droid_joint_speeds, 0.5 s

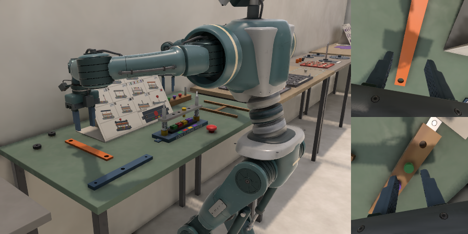R joints 92 29 -106 61 -82 78 -105, 593 -229 93, 0 0 -100, 70 71 0, 35. L joints 85 64 -94 94 -92 83 -150, 467 370 98, -1 0 -100, 0 -100 0, 50. Torso joints 385. Base. Camera -470 994 502, 60 -73 -33, -77 -64 0

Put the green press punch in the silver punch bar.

[-0.12, -0.03, -0.02, -0.05, -0.04, -0.10, 0.00, 0.68, 0.00, 0.00, 0.00, 0.00, 0.00, 0.00, 0.00, 0.54, 0.000, 0.000, 0.000, 0.000]
